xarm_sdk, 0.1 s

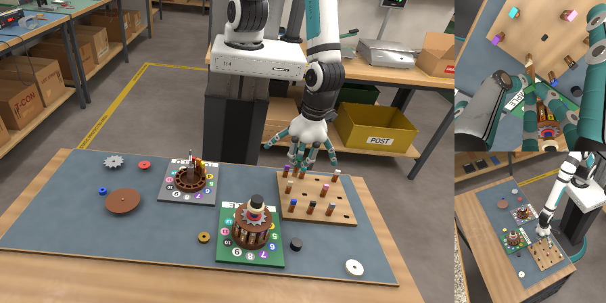R 470 188 153, 1 0 -100, 97 -24 1, 6, tips 0 -11 146, 97 -31 141, 7 9 146, -6 8 147, -99 -32 141. Base. Camera 1102 -19 639, -80 0 -60, -6 99 8
arm.set_servo_cartesian([470.4, 187.9, 152.5, 179.7, -0.2, 75.9])
arm.set_gripper_position(31)
arm.move_thumb(0.0, -11.1, 146.5)
arm.move_index(96.6, -31.4, 141.5)
arm.move_middle(6.7, 9.0, 146.3)
arm.move_ring(-6.0, 8.5, 147.2)
arm.move_little(-98.6, -31.9, 140.6)
base.move(0.0, 0.0, 0.0)

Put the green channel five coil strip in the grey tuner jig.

arm.set_servo_cartesian([469.5, 130.7, 176.6, 180.2, 0.1, 59.9])
arm.set_gripper_position(0)
arm.move_thumb(0.0, 2.5, 138.5)
arm.move_index(91.5, -29.9, 144.2)
arm.move_middle(-0.6, -0.6, 140.4)
arm.move_ring(1.5, -2.3, 139.9)
arm.move_little(-94.5, -30.9, 142.6)
base.move(0.0, 0.1, 0.0)
